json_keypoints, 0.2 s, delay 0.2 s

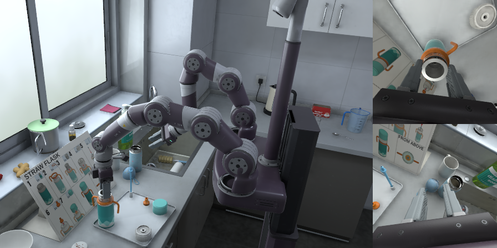R 464 -203 230, 78 -3 -62, 29 -87 41, 34. L 565 131 168, 0 0 -100, -56 83 0, 48. Base. Camera 104 1162 995, 13 -90 -42, -98 -18 6
{"right": {"points": [370.3, -199.4, 304.5, 456.4, -179.4, 219.1, 472.1, -225.7, 240.9]}, "left": {"points": [564.8, 131.3, 288.4, 545.6, 159.4, 168.4, 583.7, 102.8, 168.4]}, "base": [0.0, 0.0, 0.000]}

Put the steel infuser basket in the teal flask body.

{"right": {"points": [370.4, -199.4, 304.5, 456.5, -179.4, 219.1, 472.2, -225.7, 240.8]}, "left": {"points": [564.3, 131.0, 283.8, 547.9, 155.0, 163.8, 580.5, 106.7, 163.8]}}
